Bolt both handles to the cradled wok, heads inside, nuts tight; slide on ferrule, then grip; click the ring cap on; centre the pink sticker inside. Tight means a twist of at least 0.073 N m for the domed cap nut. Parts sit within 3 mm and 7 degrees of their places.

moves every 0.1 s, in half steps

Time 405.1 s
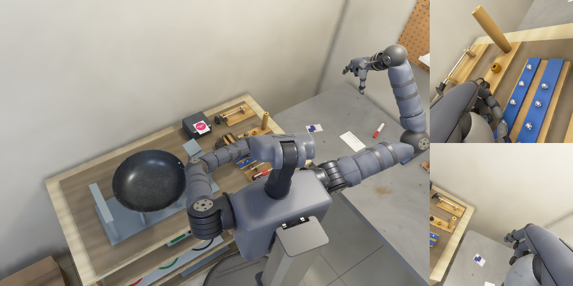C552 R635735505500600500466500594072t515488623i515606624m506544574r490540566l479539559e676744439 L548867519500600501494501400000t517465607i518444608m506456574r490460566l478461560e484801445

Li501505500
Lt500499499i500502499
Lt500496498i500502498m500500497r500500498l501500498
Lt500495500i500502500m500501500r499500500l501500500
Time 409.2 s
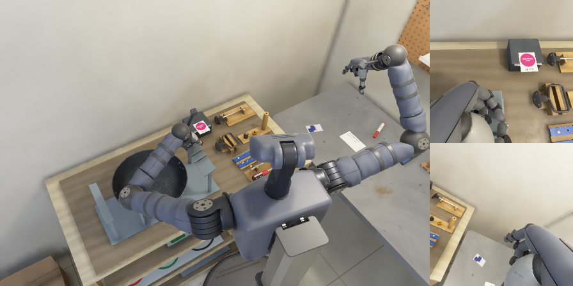C552 R635735505500600500466500594072t515488623i515606624m506544574r490540566l479539559e676744439 L483820492567574510563451440000t518465606i520448608m507456566r490458559l479459553e425794405

L407510414505460469500e445480346
L410512413507462470500
L413516410510464474500
L418518410511464476500
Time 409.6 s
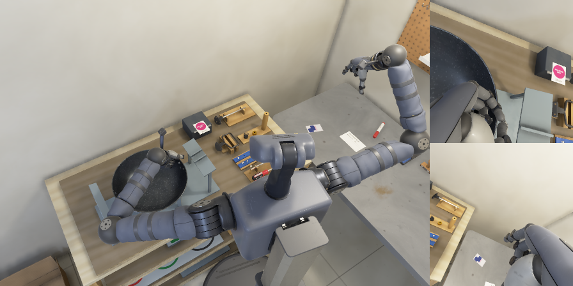C552 R634735505500600500466500594072t515488623i515606624m506544574r490540566l479539559e676744439 L463822474575557535567440456000t518465606i520448608m507456566r490458559l479459553e415786371

L432522421509468480500
L454524442510474483500
L492526479505484489500
L526528512502494496500
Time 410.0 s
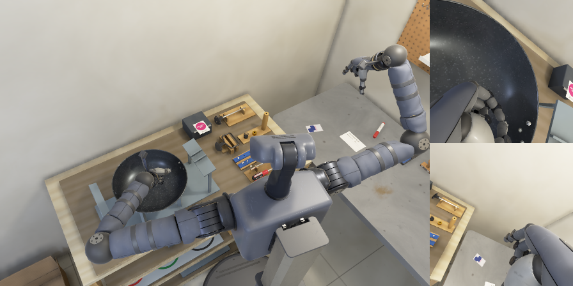C552 R635735505500600500466500594072t515488623i515606624m506544574r490540566l479539559e676744439 L454826462572545552566434465000t518465606i520448608m507456566r490458559l479459553e414771353

L535524525
L527518519
L516508509
hold
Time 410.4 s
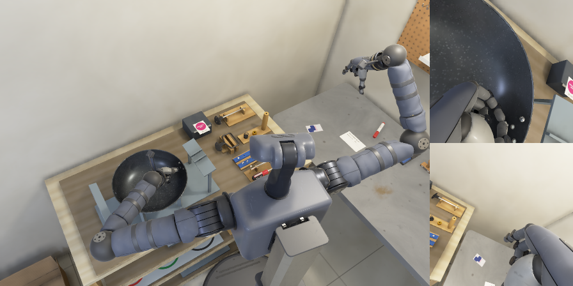C552 R635735505500600500466500594072t515488623i515606624m506544574r490540566l479539559e676744439 L460830466572545553566434465000t518465606i520448608m507456566r490458559l479459553e415779357

hold
hold
L502504505
L507508508
